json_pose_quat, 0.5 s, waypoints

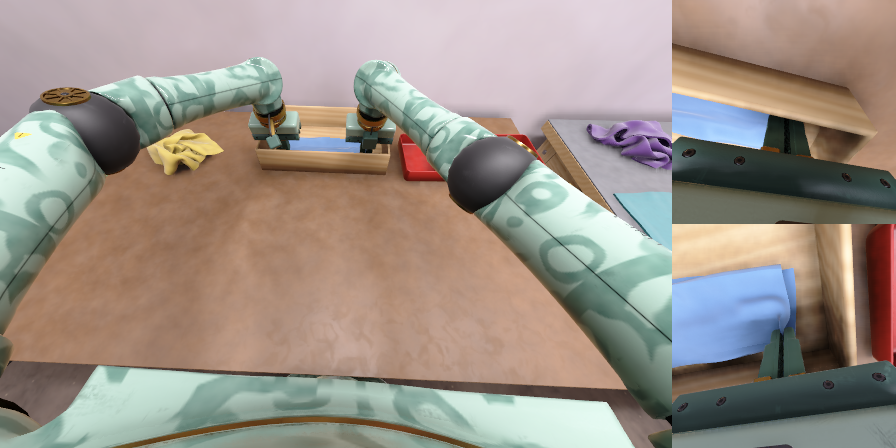R 680 -43 31, 17 2 -99, 1 -100 -2, 3. L 678 173 29, 16 -4 -99, 0 100 -4, 3. Base. Camera 168 4 482, 54 3 -84, 6 -100 0
{"right": {"position": [0.680, -0.043, 0.031], "rotation": [0.009, -0.996, -0.003, -0.083], "gripper": 0.003}, "left": {"position": [0.678, 0.173, 0.029], "rotation": [0.080, -0.002, 0.997, -0.020], "gripper": 0.003}, "base": [0.000, 0.000, 0.000]}

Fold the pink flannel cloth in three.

{"right": {"position": [0.679, -0.054, 0.027], "rotation": [0.004, -0.997, -0.003, -0.082], "gripper": 0.024}, "left": {"position": [0.678, 0.185, 0.026], "rotation": [0.084, -0.005, 0.996, -0.014], "gripper": 0.026}}
